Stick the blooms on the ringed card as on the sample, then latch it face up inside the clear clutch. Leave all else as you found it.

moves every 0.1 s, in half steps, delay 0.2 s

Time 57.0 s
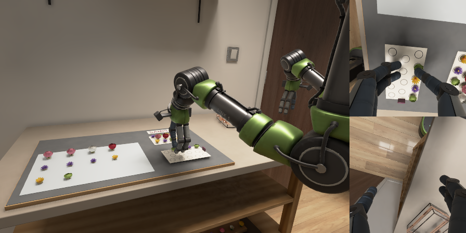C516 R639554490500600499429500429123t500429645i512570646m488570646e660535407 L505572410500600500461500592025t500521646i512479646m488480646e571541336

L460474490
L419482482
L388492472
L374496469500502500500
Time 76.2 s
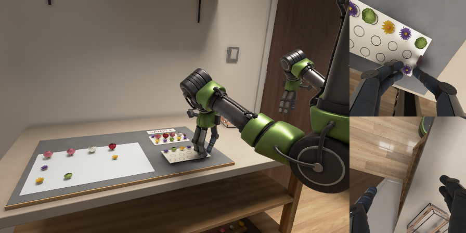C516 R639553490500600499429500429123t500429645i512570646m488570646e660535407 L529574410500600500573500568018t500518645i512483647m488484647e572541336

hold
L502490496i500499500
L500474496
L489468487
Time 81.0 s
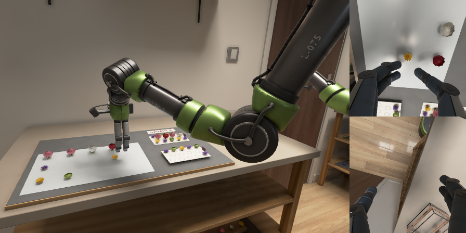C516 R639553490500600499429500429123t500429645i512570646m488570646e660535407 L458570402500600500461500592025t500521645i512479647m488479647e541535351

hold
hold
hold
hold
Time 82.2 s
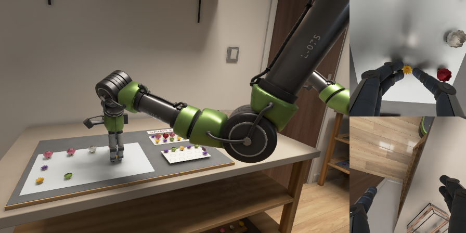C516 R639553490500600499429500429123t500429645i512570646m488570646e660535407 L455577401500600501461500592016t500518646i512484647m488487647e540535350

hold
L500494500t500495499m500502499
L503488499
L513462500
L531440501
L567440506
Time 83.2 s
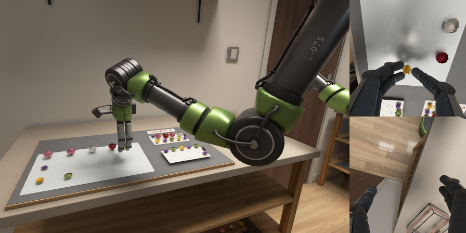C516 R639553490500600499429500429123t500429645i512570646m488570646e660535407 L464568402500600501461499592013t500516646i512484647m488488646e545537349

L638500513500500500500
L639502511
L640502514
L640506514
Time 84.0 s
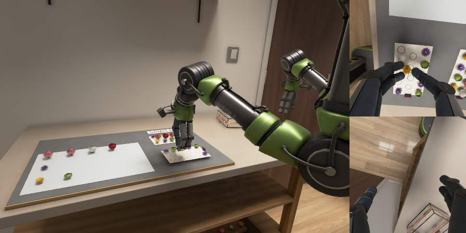C516 R639553490500600499429500429123t500429645i512570646m488570646e660535407 L510568406499600500461500592013t500516646i512484647m488488646e575541333

L529506502
hold
hold
hold
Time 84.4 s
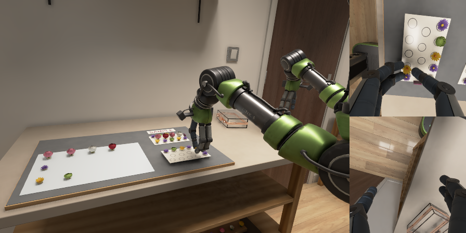C516 R639553490500600499429500429123t500429645i512570646m488570646e659535407 L522570407500600499461501592013t500516646i512484647m488488646e579540326

hold
hold
L499498497
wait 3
L502516496502500501500
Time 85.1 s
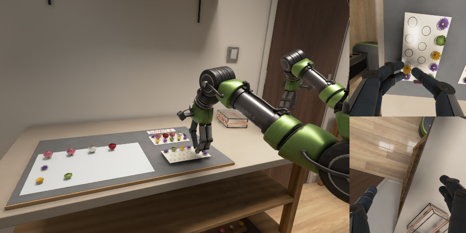C516 R639553490500600499429500429123t500429645i512570646m488570646e660535407 L522570407500600499461501592013t500516646i512484647m488488646e579540326

L504532497503500499500
L504532497
hold
L501504498
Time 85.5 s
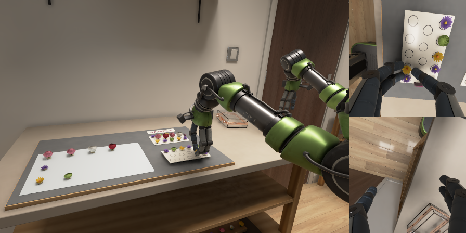C516 R639553490500600499429500429123t500429645i512570646m488570646e660535407 L522573407500600500461500592013t500516646i512484647m488488646e580540325

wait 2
Lt500499499i500502499m500501500
Lt500499500i500499500m500500501
Lt500502500i500498500m500498500
Lt500503500i500497500m500497500
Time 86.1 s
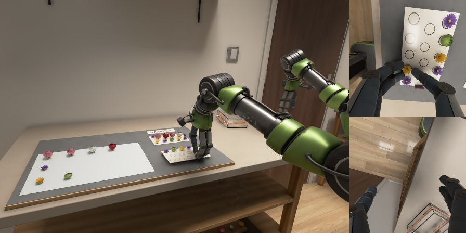C516 R639554490500600499429500429123t500429645i512570646m488570646e659535407 L522574407500600500461500592013t500516646i512485647m488488646e580540324

Lt500504500i500496500m500495499
Lt500505500i500495500m500493500
Lt500505500i500497500
Lt500505500
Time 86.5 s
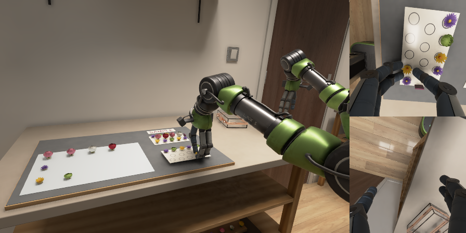C516 R639553490500600499429500429123t500429645i512570646m488570646e659535407 L522575407500600500461500592018t500518645i512482647m488485647e580540324

hold
Lt500501500
L501490498t500499500
L503472495t500498500
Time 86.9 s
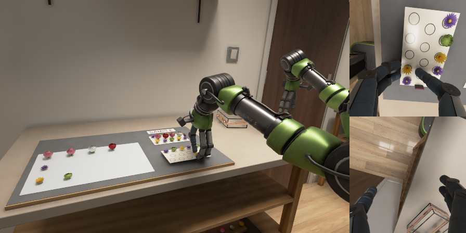C516 R639553490500600499429500429123t500429645i512570646m488570646e659535407 L522575407500600500461500592027t500524645i512479647m488480647e580540324

L507466483
L514474465
L515490458
L512504468
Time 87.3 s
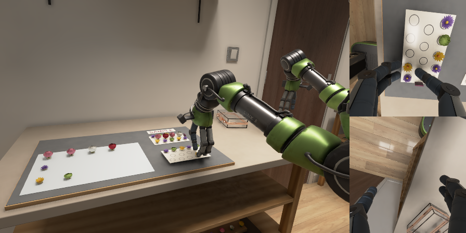C516 R639553490500600499429500429123t500429645i512570646m488570646e659535407 L523571406500600500461500592026t500522645i512479647m488480647e580540324

L506508485
L503510495
L501508498
hold
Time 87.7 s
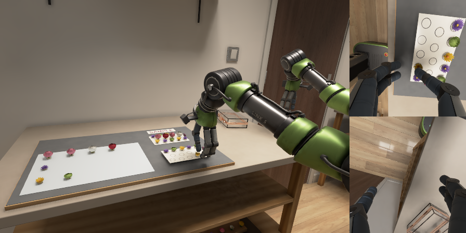C516 R639553490500600499429500429123t500429645i512570646m488570646e660535407 L525571401500600500461500592025t500522645i512479647m488480647e584539321

L501494498
L501480498
L477472492
L434476479
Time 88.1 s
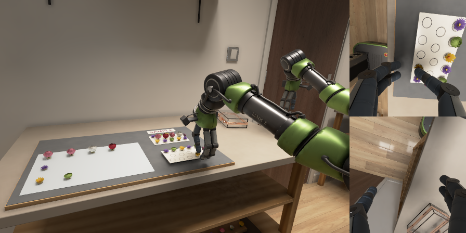C516 R639553490500600499429500429123t500429645i512570646m488570646e659535407 L525572401500600500461500592025t500522645i512479647m488480647e584539320

L395488464
L371496456
L363498454
L362496453
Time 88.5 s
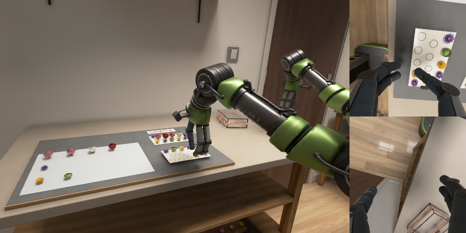C516 R639553490500600499429500429123t500429645i512570646m488570646e659535407 L516568399500600500461500592025t500522645i512479647m488480647e582540326

L363496454
L363496454
L363496454
L363496454
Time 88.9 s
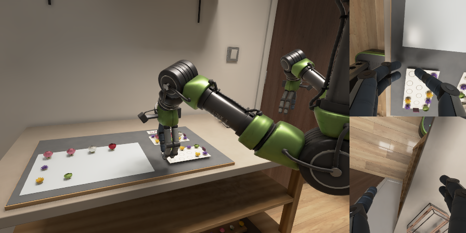C516 R639553490500600499429500429123t500429645i512570646m488570646e660535407 L493568392501600501461500592025t500522645i512479647m488480647e571541337

L363496454
L363496454
L365496455
L366496453501502503500
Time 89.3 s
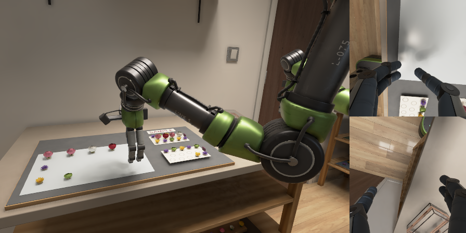C516 R639553490500600499429500429123t500429645i512570646m488570646e660535407 L469568384501600500461500592025t500522645i512479647m488480647e554540342

L376496456
L395496464
L426496474499500502500
L460496485
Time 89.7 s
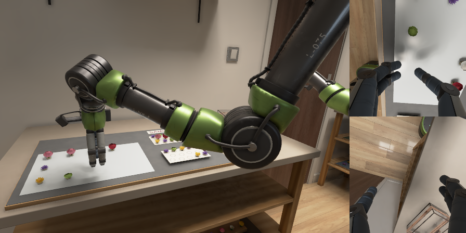C516 R639553490500600499429500429123t500429645i512570646m488570646e660535407 L446568377501600501462500592025t500522645i512479647m488480647e535534344

hold
L499496497
hold
hold
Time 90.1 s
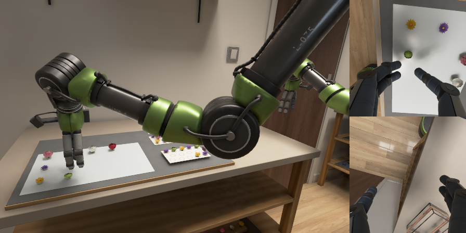C516 R639553490500600499429500429123t500429645i512570646m488570646e660535407 L436567374501600500462500592025t500522645i512479647m488480647e526530344

L483514493
L468532488499500502500
L469548486
L482552491
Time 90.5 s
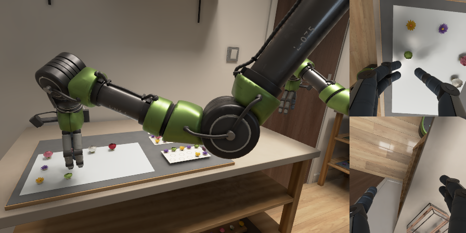C516 R639553490500600499429500429123t500429645i512570646m488570646e660535407 L436568374500600500462500592025t500522645i512479647m488480647e526530344

L496536495
L501518498
hold
hold
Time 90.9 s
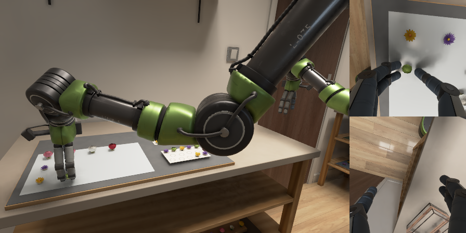C516 R639553490500600499429500429123t500429645i512570646m488570646e660535407 L431576372500600500462500592025t500522645i512479647m488480647e524528343

hold
Lt500496500i500505500m500504500
Lt500495500i500506500m500505500
Lm500505500
Lt500495500i500506500m500505500
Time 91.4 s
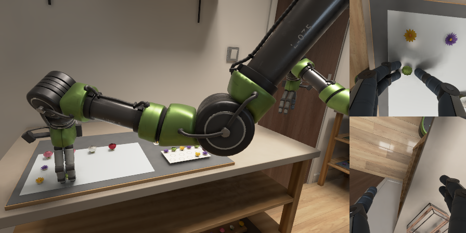C516 R639553490500600499429500429123t500429645i512570646m488570646e660535407 L431577372499600500462500592024t500521645i512479647m488480647e524529343

Lt500495500i500506500m500505500
Lt500499500i500506500m500505500
Lt500501500i500501499m500503500
Lt500496498i500504498m500503499
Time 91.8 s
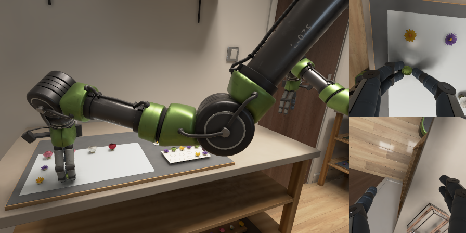C516 R639553490500600499429500429123t500429645i512570646m488570646e660535407 L431577372499600500462500592014t500516646i512485647m488486647e524529343

Lt500494498m500502499
L502494501
L504486500
L512460504t500496499m500502499
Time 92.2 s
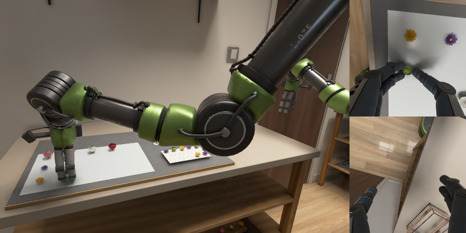C516 R639553490500600499429500429123t500429645i512570646m488570646e660535407 L431577372500600500462500592012t500516645i512487647m488487647e524529343

L529440509
L560440523
L593458534
L615480543
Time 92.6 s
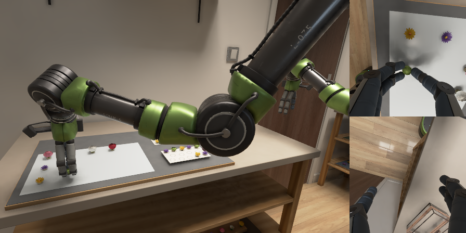C516 R639553490500600499429500429123t500429645i512570646m488570646e660535407 L433572373499600500462500592011t500515645i512486647m488488647e525529344

L627492547
L628498548
L628500548
L629500551501500498500
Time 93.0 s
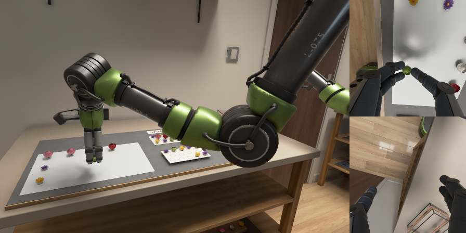C516 R639553490500600499429500429123t500429645i512570646m488570646e660535407 L450567379499600500462500592010t500515645i512486647m488488647e538535344

L630500549
L630498549
L628498548
L628498548501500498500
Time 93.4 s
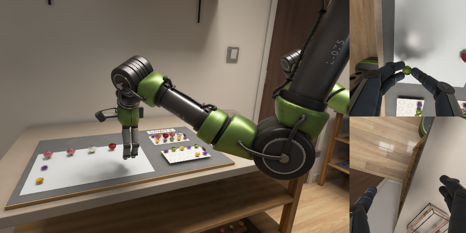C516 R639553490500600499429500429123t500429645i512570646m488570646e660535407 L471567388499600500462500592010t500515645i512486647m488488647e555540343

L628502548
L628506548
L624508548
L609512542
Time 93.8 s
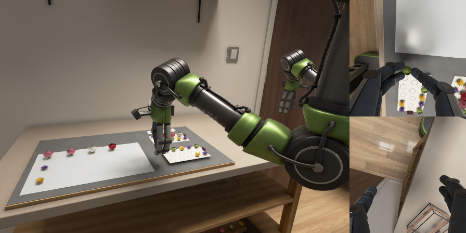C516 R639553490500600499429500429123t500429645i512570646m488570646e660535407 L493567396499600500462500592010t500515645i512486647m488488647e569541338

L587512533
L553510519
hold
hold
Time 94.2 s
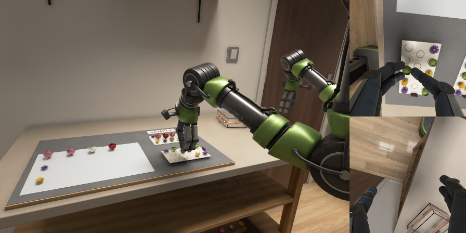C516 R639553490500600499429500429123t500429645i512570646m488570646e660535407 L512569403499600500462500592010t500515645i512486647m488488647e578541330

hold
hold
L502518496
L504534497501498498500
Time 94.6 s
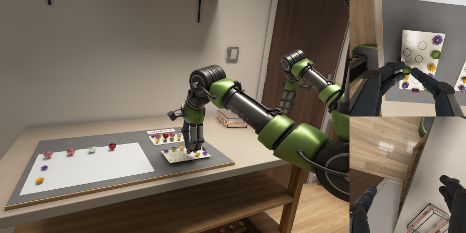C516 R639553490500600499429500429123t500429645i512570646m488570646e659535407 L515570405500600500462500592010t500515645i512486647m488488647e578541329

L504534497
hold
L501504498500500500500
hold
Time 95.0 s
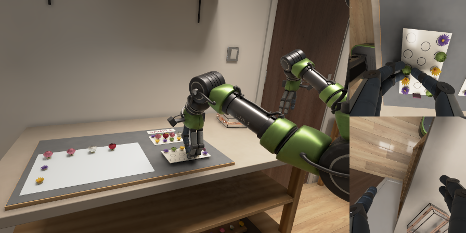C516 R639553490500600499429500429123t500429645i512570646m488570646e659535407 L516574405501600500461500592010t500515645i512486647m488488647e579540328

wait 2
Lt500499500i500502500
Lt500501500i500501500m500501500
Lt500502500i500498500m500498500
Lt500503500i500497500m500497500
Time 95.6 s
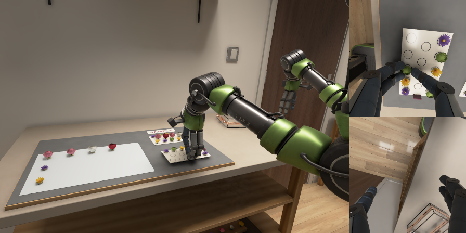C516 R639553490500600499429500429123t500429645i512570646m488570646e660535407 L516574404501600500461500592011t500515646i512486647m488488647e580540327

Lt500503500i500495500m500495500
Lt500505500i500494500m500493500
hold
hold
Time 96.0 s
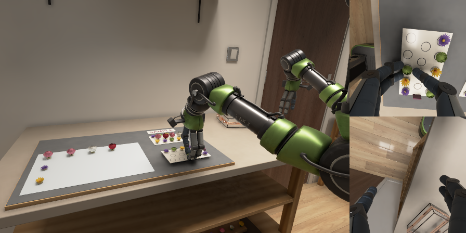C516 R639553490500600499429500429123t500429645i512570646m488570646e660535407 L516574405501600500461500592017t500518646i512483647m488484647e580540327

Lt500501500
hold
L502490496
L503474495
L507468483
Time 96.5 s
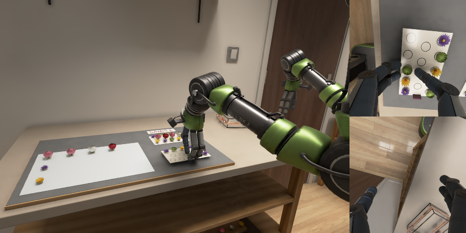C516 R639553490500600499429500429123t500429645i512570646m488570646e659535407 L516574404501600500461500592025t500522646i512479647m488480647e580540327

L513476466
L516490461
L513502471
L506508485
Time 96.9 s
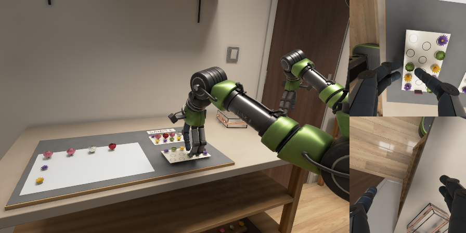C516 R639554490500600499429500429123t500429645i512570646m488570646e660535407 L516570402501600500461500592025t500522646i512479647m488480647e581540327

L501510494
L499508497
hold
L501494498
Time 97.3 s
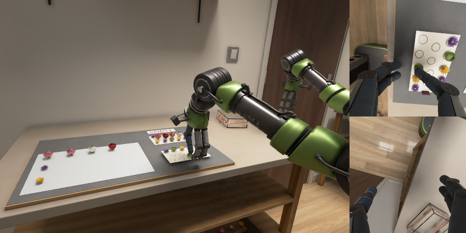C516 R639553490500600499429500429123t500429645i512570646m488570646e659535407 L518571399501600500461500592025t500522646i512479647m488480647e584540324

L501480498
L476474494
L433478489
L391488483
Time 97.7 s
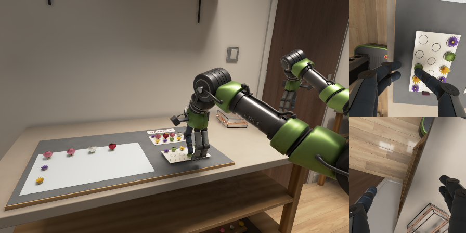C516 R639553490500600499429500429123t500429645i512570646m488570646e659535407 L518571399501600500461500592025t500522646i512479647m488479647e583540324

L366494478
L358496476
L357496476
L359496475
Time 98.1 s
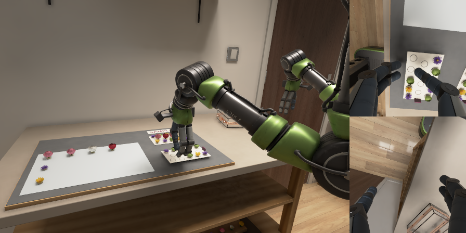C516 R639554490500600499429500429123t500429645i512570646m488570646e660535407 L503568397501600500461500592025t500522646i512479647m488479647e576541333

L359496475
L359496475
L358496476
L358496476
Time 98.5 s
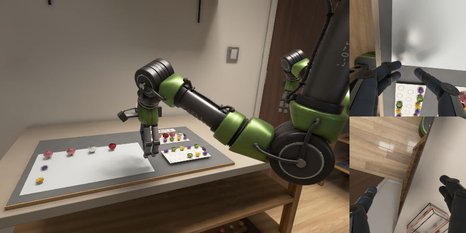C516 R639553490500600499429500429123t500429645i512570646m488570646e660535407 L479568393501600500461500592025t500522646i512479647m488479647e559540342

L358496476
L360496477
L360494477500500504500
L360494477
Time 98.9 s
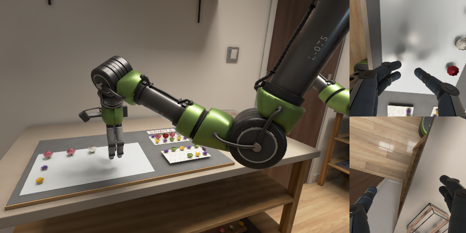C516 R639553490500600499429500429123t500429645i512570646m488570646e660535407 L454568390502600500461501592025t500522646i512479647m488479647e539535347

L361494476
L373496480
L390496480
L423496486
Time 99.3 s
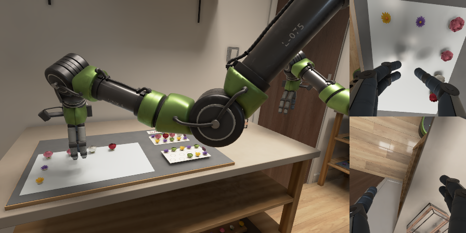C516 R639553490500600499429500429123t500429645i512570646m488570646e660535407 L430568386501600500461500592025t500522646i512479647m488479647e520525349

L459494492
hold
hold
hold
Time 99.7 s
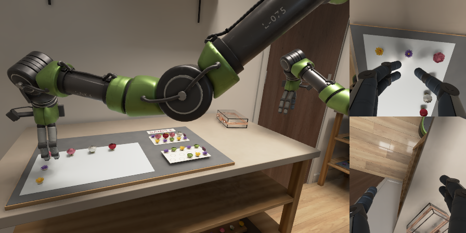C516 R639553490500600499429500429123t500429645i512570646m488570646e660535407 L415567384500600500461500592025t500522646i512479647m488479647e506515350

L503498499
L499502497
L484516492
L471532487
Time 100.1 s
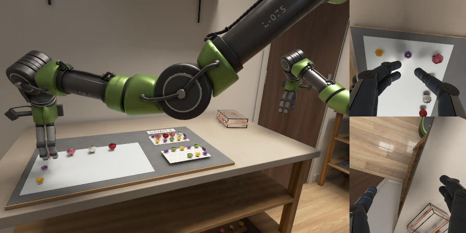C516 R639553490500600499429500429123t500429645i512570646m488570646e660535407 L414567384500600500461500592025t500522646i512479647m488479647e506514350

L471546487
L482552491
L496538495500500500500
hold
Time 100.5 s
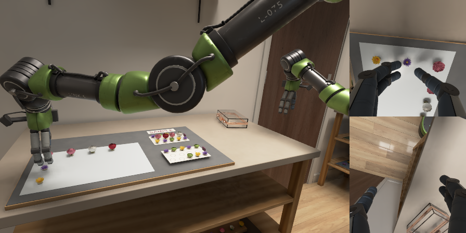C516 R639553490500600499429500429123t500429645i512570646m488570646e660535407 L410572382500600500461500592025t500522646i512479647m488479647e502510350

hold
hold
hold
hold
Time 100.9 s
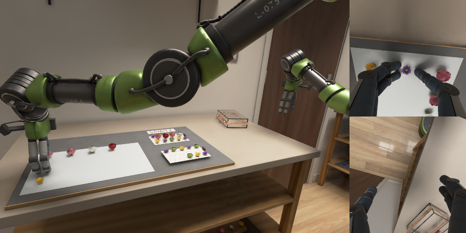C516 R639553490500600499429500429123t500429645i512570646m488570646e660535407 L409577382500600500461500592025t500522646i512479647m488479647e501509350

L503498499t500495500i500506500m500505500
L503496499
Lt500495500m500505500
Lt500495500i500506500m500505500
Lt500499500i500501500m500503500
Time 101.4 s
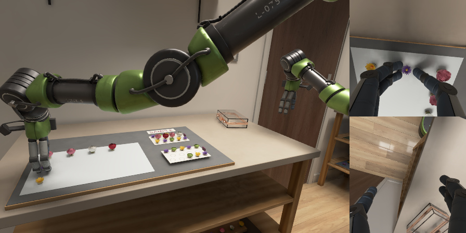C516 R639553490500600499429500429123t500429645i512570646m488570646e660535407 L409577382500600500461500592018t500518646i512483647m488483647e501509350

Lt500497499i500504499m500503499
Lt500497498
Lt500495498i500505498m500504498
Lm500504499
hold
L503492499
L504486500
